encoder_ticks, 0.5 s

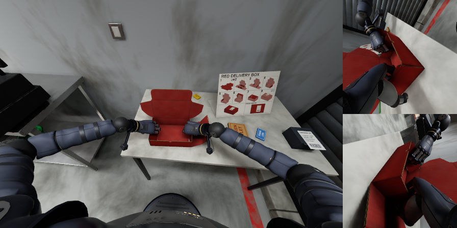R joints 37 40 -64 100 53 -36 -46, 528 -79 28, 52 2 -86, 5 100 5, 0, tips 12 35 108, 20 48 106, 6 46 60, -10 43 56, -22 42 51. L joints 50 55 -80 107 63 -30 -45, 505 156 45, 49 3 -87, -4 100 1, 52, tips 15 -19 124, 21 -88 125, 4 -85 125, -12 -77 122, -28 -77 109. Torso joints 738. Base. Camera 126 4 647, 66 4 -75, 6 -100 0
2471,2503,1323,3189,2652,1637,1524,0,12,35,108,20,48,106,6,46,60,-10,43,56,-22,42,51,2621,2675,1141,3266,2765,1705,1531,52,15,-19,124,21,-88,125,4,-85,125,-12,-77,122,-28,-77,109,738,0,0,2048

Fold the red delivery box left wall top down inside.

2472,2499,1318,3176,2659,1641,1514,0,18,60,90,23,32,94,6,45,63,-10,43,56,-22,42,51,2622,2674,1140,3261,2768,1705,1528,39,16,-31,122,21,-80,125,4,-82,125,-13,-80,121,-28,-82,110,737,0,0,2048
